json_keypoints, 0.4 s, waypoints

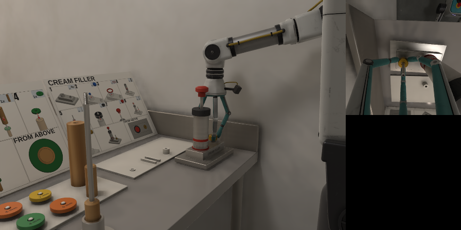R 483 -544 67, 0 0 -100, 44 90 0, 29, tips 0 -21 198, 18 10 199, -18 10 199. Base. Camera 1 391 371, 56 -80 -22, -82 -57 0
{"arm": {"points": [482.8, -543.5, 186.5, 472.5, -565.5, 66.5, 493.9, -521.9, 66.5], "thumb": [0.0, -21.3, 198.2], "index": [18.0, 10.0, 198.8], "middle": [-17.6, 9.8, 199.0]}, "base": [0.0, 0.0, 0.000]}

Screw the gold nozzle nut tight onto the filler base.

{"arm": {"points": [483.2, -543.7, 186.4, 496.3, -564.2, 66.5, 471.8, -523.5, 66.3], "thumb": [0.0, -22.8, 199.2], "index": [17.0, 10.0, 198.8], "middle": [-16.6, 9.8, 199.0]}, "base": [-0.1, 0.0, 0.000]}
